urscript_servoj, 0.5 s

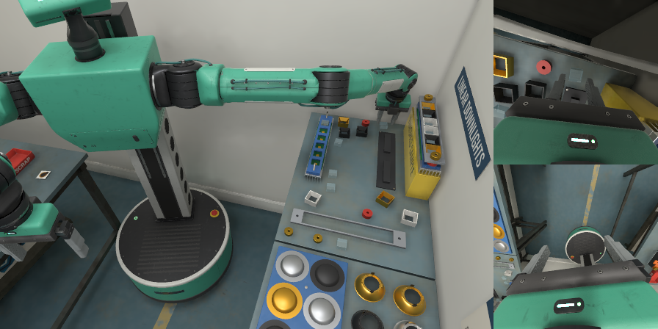R joints 109 11 -90 82 -72 96 -108, 577 39 1115, 0 0 -100, 0 -100 0, 110. L joints 104 76 103 53 -115 -64 43, -72 953 839, -16 4 -99, 24 97 1, 41. Torso joints 584. Base. Camera 880 430 1633, -69 -2 -72, 3 100 -6
servoj([1.9100, 0.1946, -1.5650, 1.4359, -1.2492, 1.6832, -1.8800]) # right
rq_move(0) # right
servoj([1.8119, 1.3244, 1.7953, 0.9292, -2.0146, -1.1191, 0.7457]) # left
rq_move(160) # left
set_torso([0.584])
set_base([0.000, 0.000, 0.0000])

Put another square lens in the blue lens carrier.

servoj([1.7991, 1.3474, 1.8591, 0.9069, -2.0550, -1.0833, 0.7636]) # left
